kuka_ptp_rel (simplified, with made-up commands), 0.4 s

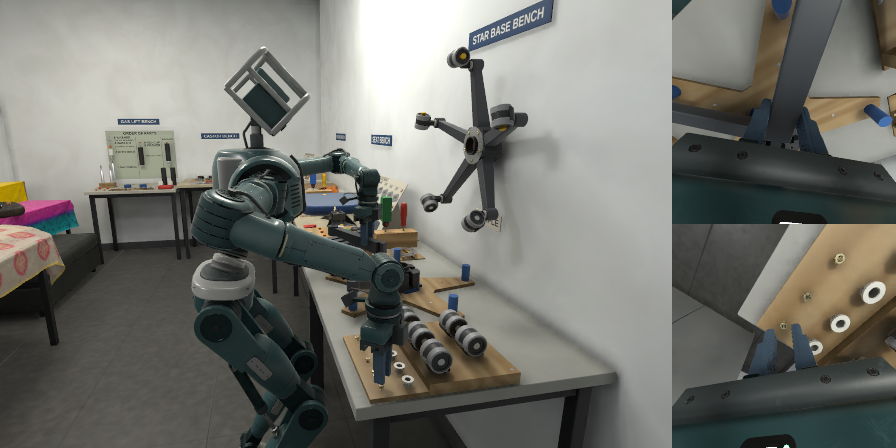R joints 80 107 -103 111 -95 68 -137, 259 -531 39, 1 0 -100, 62 78 1, 20. L joints 96 26 -97 113 -86 84 44, 376 52 140, 0 0 -100, 67 74 0, 33. Torso joints 343. Base. Camera 53 -1190 500, 17 96 -23, 99 -17 0

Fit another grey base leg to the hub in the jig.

R: PTP_REL {A1 -0.02, A2 -0.05, A3 -0.10, A4 -0.15, A5 0.06, A6 -0.12, A7 -0.11}
L: PTP_REL {A1 -2.38, A2 -2.89, A3 -1.49, A4 -2.46, A5 -2.50, A6 -1.97, A7 5.69}
L: GRIP(0.9)
